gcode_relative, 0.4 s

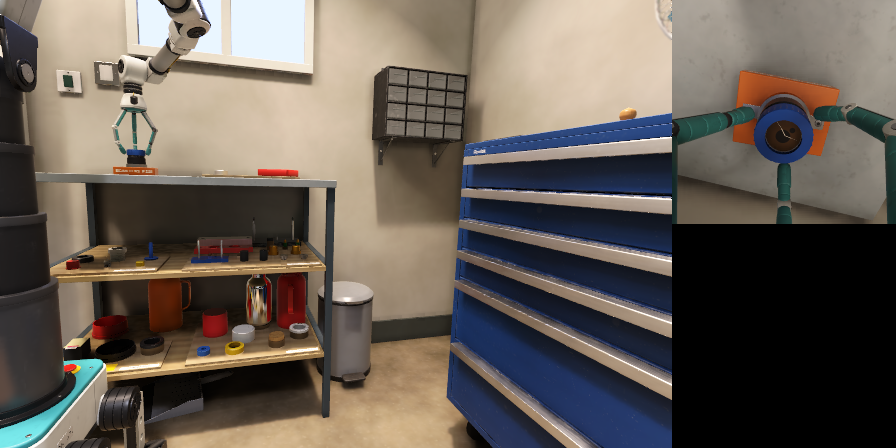R 649 -33 935, 0 0 -100, 19 98 0, 71, tips 0 -41 200, 36 21 199, -36 21 200. Base. Camera -746 -489 849, 97 -21 -13, -21 -98 3

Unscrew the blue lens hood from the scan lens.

G91 G1 X0.0 Y-0.7 Z0.1 A0.1 B0.1 C4.1 S60.7
M100 (thumb) 0.0 6.5 -1.0
M100 (index) -7.7 -3.8 -1.1
M100 (middle) 7.1 -4.0 -1.0
